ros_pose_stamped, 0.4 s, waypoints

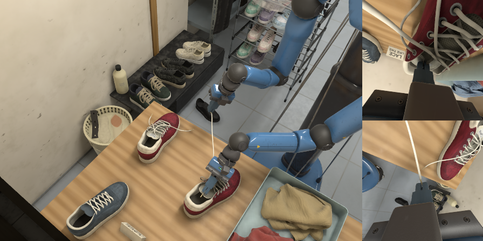R 442 -259 979, 32 -17 -93, 79 -49 36, 2. L 666 6 917, 71 14 -69, -35 92 -16, 1. Base. Camera 1045 342 2039, -35 -47 -81, -82 57 2
right_pose: {position: {x: 0.4418, y: -0.2587, z: 0.9795}, orientation: {x: 0.856, y: 0.482, z: 0.098, w: 0.157}}
right_gripper: {position: 0.0019}
left_pose: {position: {x: 0.6658, y: 0.0058, z: 0.9168}, orientation: {x: -0.195, y: 0.898, z: -0.006, w: 0.396}}
left_gripper: {position: 0.0014}
base: {forward: 0.0000, left: 0.0000, turn_left: 0.000}

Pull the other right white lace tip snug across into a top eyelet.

right_pose: {position: {x: 0.4422, y: -0.2585, z: 0.9792}, orientation: {x: 0.855, y: 0.485, z: 0.098, w: 0.156}}
right_gripper: {position: 0.0004}
left_pose: {position: {x: 0.6630, y: 0.0053, z: 0.9228}, orientation: {x: -0.195, y: 0.897, z: -0.006, w: 0.396}}
left_gripper: {position: 0.0000}
